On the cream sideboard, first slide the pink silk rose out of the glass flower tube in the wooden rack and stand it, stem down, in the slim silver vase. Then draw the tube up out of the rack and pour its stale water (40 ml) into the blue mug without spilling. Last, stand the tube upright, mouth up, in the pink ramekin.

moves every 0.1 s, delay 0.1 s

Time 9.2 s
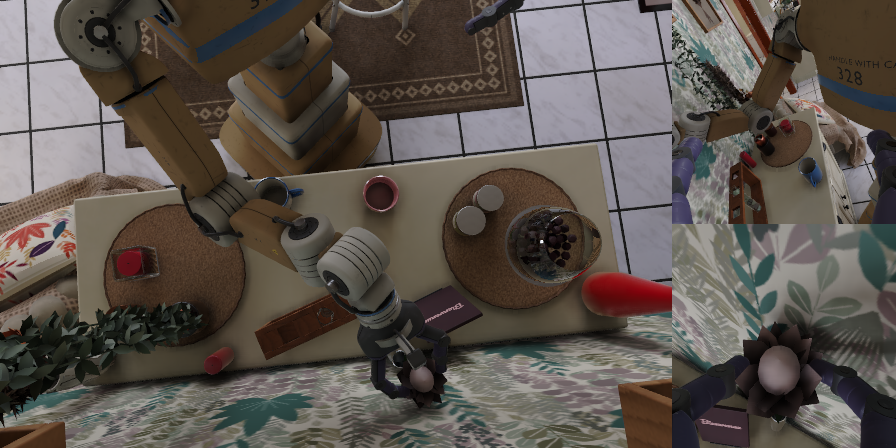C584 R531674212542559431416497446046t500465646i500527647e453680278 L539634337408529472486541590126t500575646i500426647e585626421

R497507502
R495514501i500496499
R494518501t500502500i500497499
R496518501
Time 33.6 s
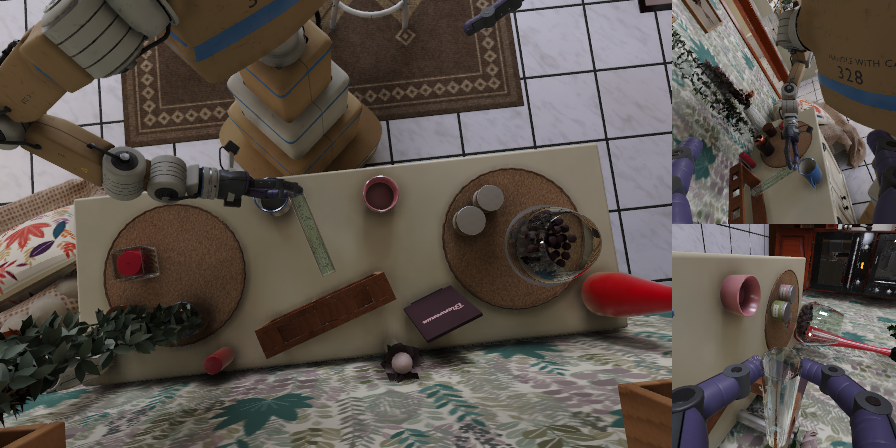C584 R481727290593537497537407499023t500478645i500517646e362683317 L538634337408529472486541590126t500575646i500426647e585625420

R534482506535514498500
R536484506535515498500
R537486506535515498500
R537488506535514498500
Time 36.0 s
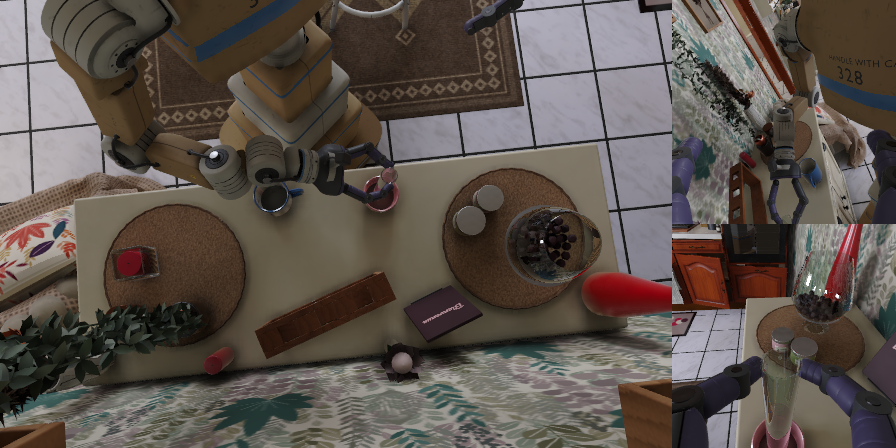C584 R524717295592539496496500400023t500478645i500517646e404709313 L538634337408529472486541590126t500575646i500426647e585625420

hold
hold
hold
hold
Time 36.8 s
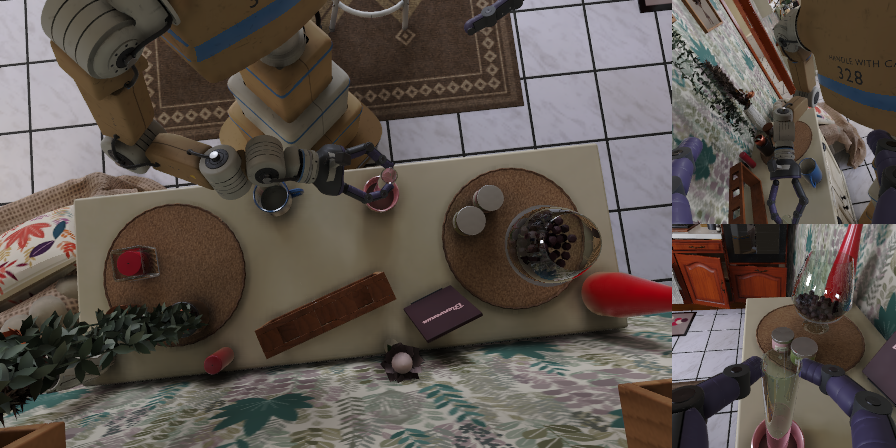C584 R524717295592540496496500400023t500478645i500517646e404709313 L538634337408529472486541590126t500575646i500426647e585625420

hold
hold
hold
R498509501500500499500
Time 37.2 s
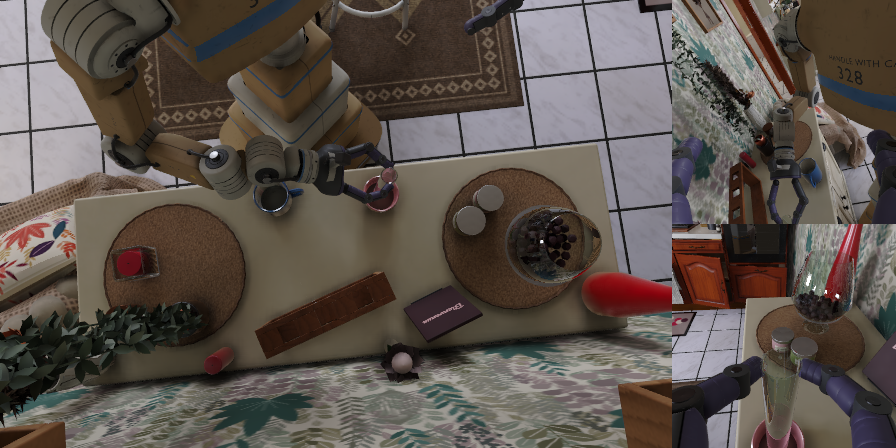C584 R524717295592540496496500400023t500478645i500517646e404709313 L538634337408529472486541590126t500575646i500426647e585625420

R498517501501500498500
R498523501
R498524502
R498521502
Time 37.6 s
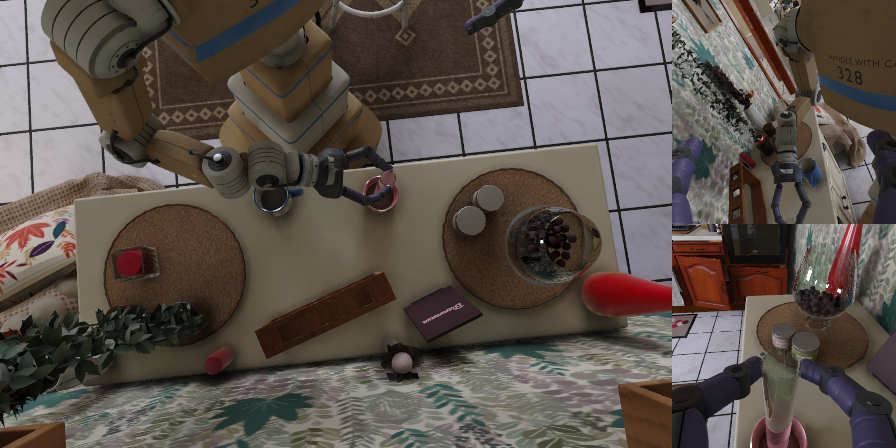C584 R524724294592538497496501400023t500478645i500517646e403709316 L538634337408529472486541590126t500575646i500426647e585625420

R498516502
R498512502
R498509501
hold
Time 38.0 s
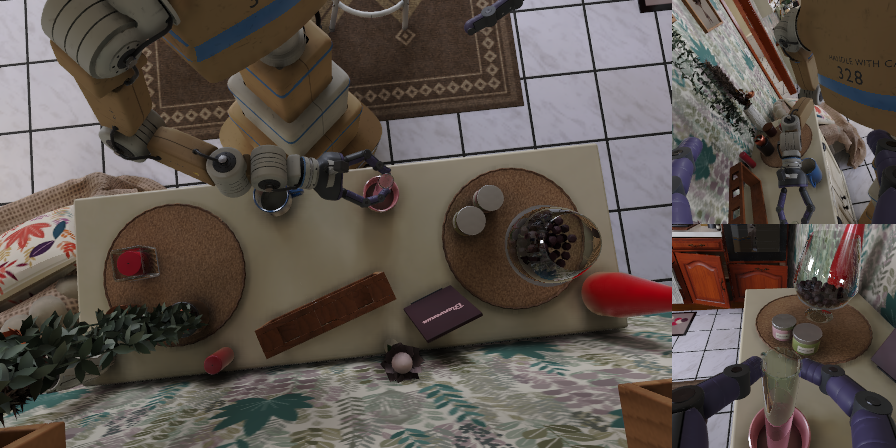C584 R524730295592538497496501400023t500478645i500517646e403710318 L538634337408529472486541590126t500575646i500426647e585625420

hold
hold
hold
hold
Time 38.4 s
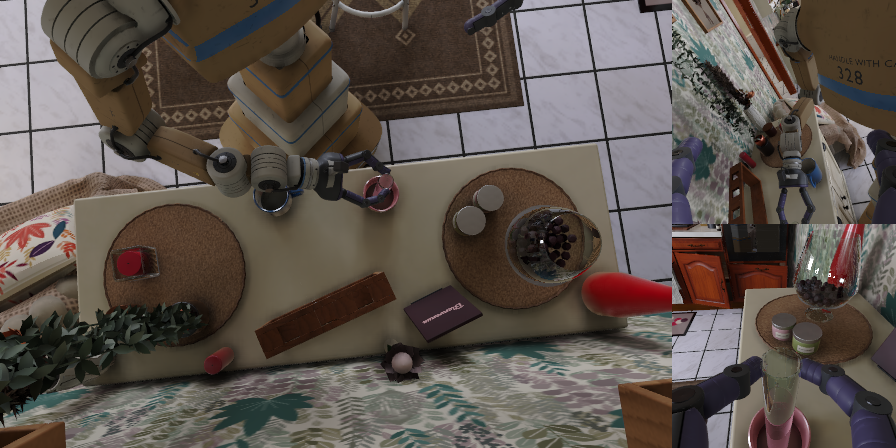C584 R524731295592538497496501400023t500478645i500517646e403710318 L538634337408529472486541590126t500575646i500426647e585625420

hold
hold
hold
hold
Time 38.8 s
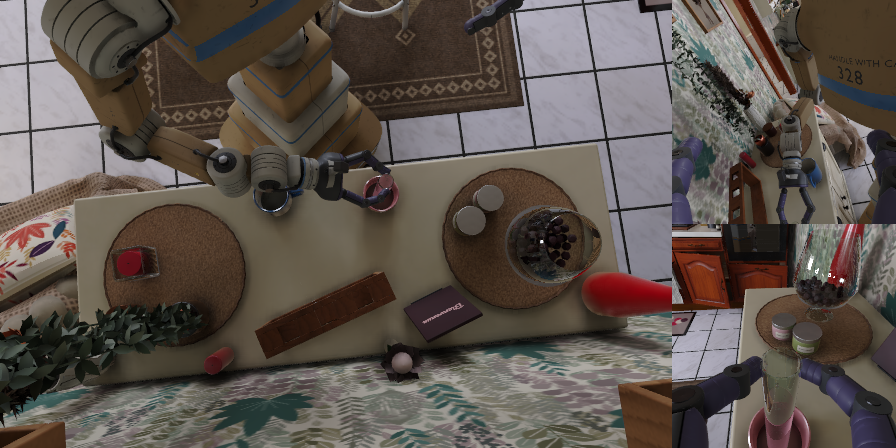C584 R524731295592538497496501400023t500478645i500517646e403710318 L538634337408529472486541590126t500575646i500426647e585625420

hold
hold
hold
hold
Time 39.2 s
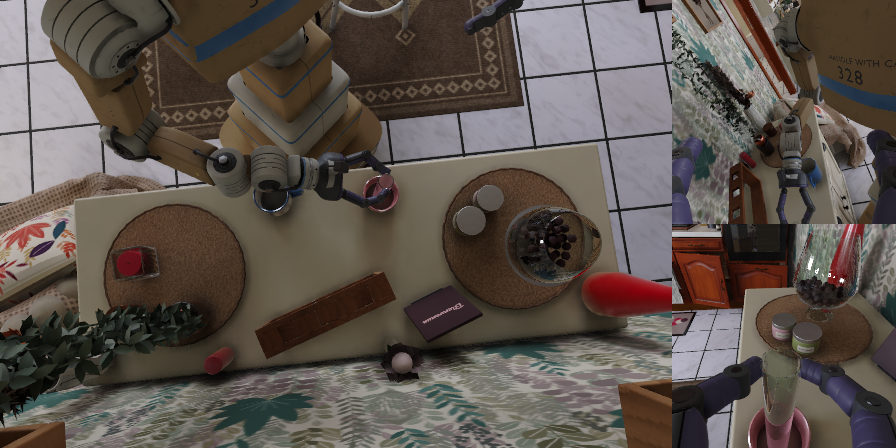C584 R524731295592538497496501400023t500478645i500517646e403710318 L538634337408529472486541590126t500575646i500426647e585625420

hold
hold
hold
hold
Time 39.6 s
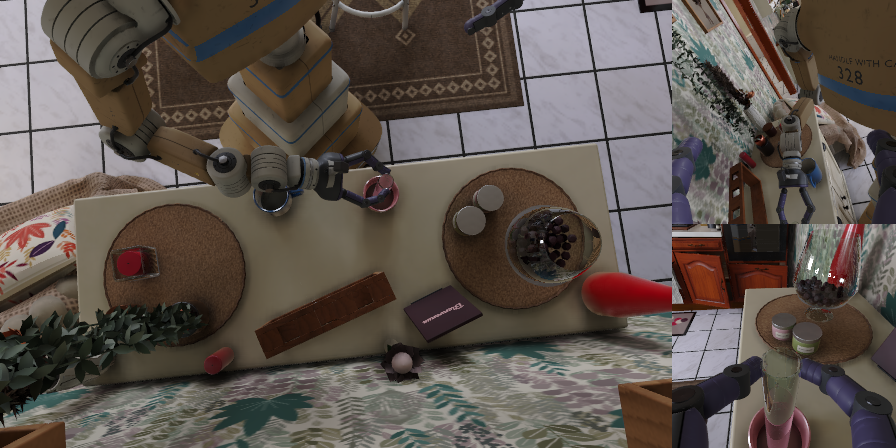C584 R524731295592538497496501400023t500478645i500517646e403710318 L538634337408529472486541590126t500575646i500426647e585625420

hold
hold
hold
hold
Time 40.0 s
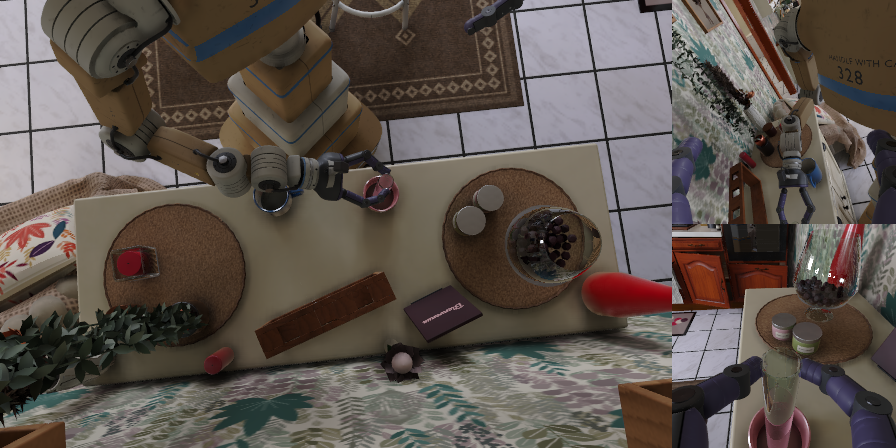C584 R524731295592538497496501400023t500478645i500517646e403710318 L538634337408529472486541590126t500575646i500426647e585625420

hold
hold
hold
hold
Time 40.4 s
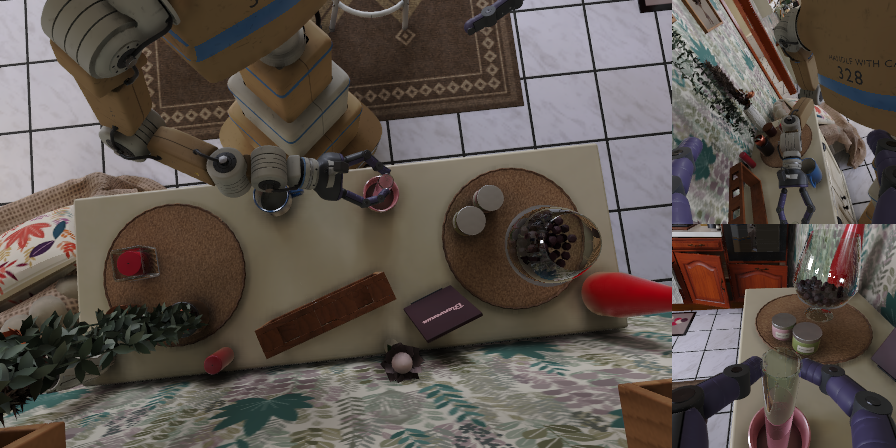C584 R524731295592538497496501400023t500478645i500517646e403710318 L538634337408529472486541590126t500575646i500426647e585625420

R498501502t500512496i500481493
R497500502t500499500i500499500
R497499502t500498500i500502500
R497499501t500497500i500504500
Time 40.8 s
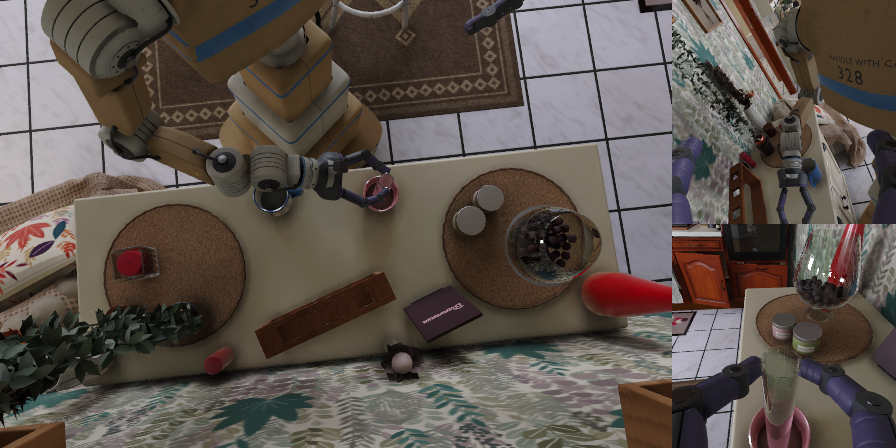C584 R524731295592538497496501400026t500476646i500518646e402710318 L538634337408529472486541590126t500575646i500426647e585625420

R496499501t500490500i500513500
R495498502t500477500i500526499
R490494502t500481500i500524500
R483490502t500489500i500515500
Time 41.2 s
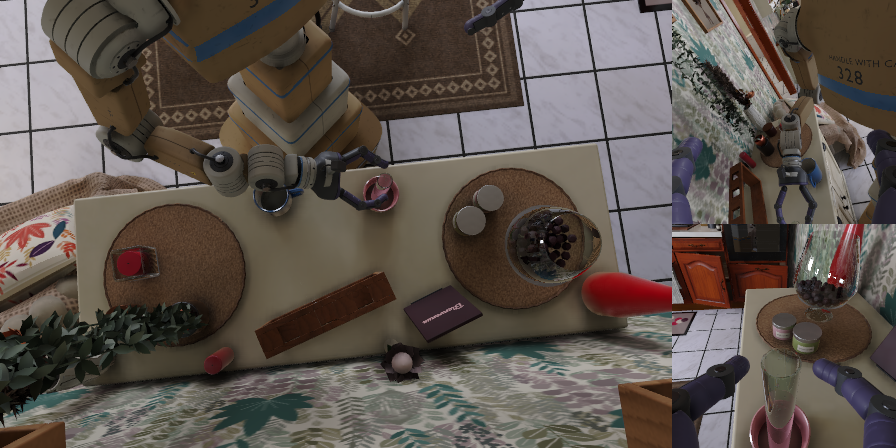C584 R523729295592538497496501400060t500459646i500536647e401709318 L538634337408529472486541590126t500575646i500426647e585625420

R475481502
R471473503
R475471502
R484476502
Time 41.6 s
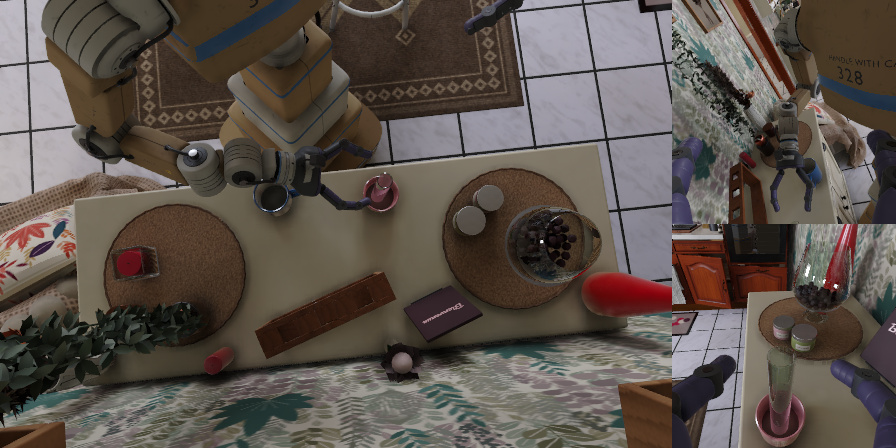C584 R513720295592538497496501400075t500453646i500545647e393706317 L538634337408529472486541590126t500575646i500426647e585625420

R492486502
hold
R498501502
hold
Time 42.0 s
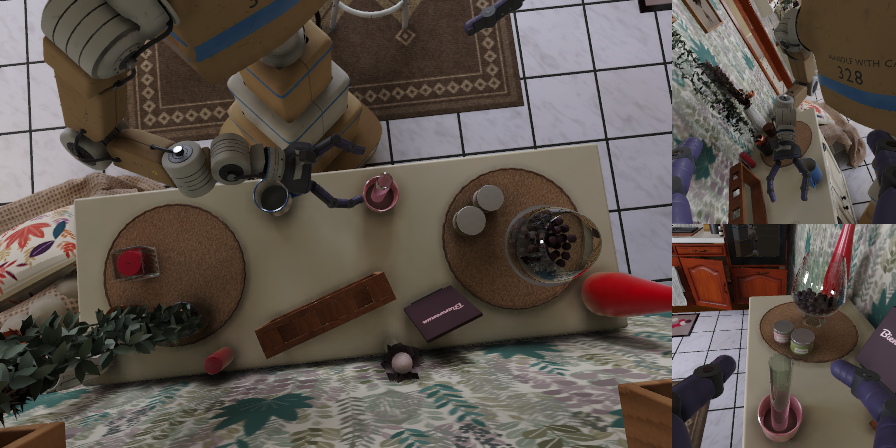C584 R510715295592538497496501400075t500453646i500545647e389704313 L538634337408529472486541590126t500575646i500426647e585625420

hold
hold
hold
hold
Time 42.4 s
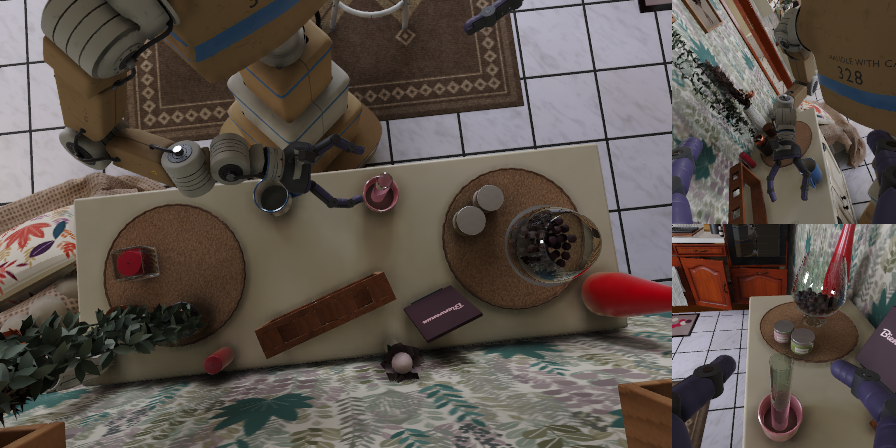C584 R510715295592538497496501400075t500453646i500545647e389704314 L538634337408529472486541590126t500575646i500426647e585625420

hold
hold
hold
hold
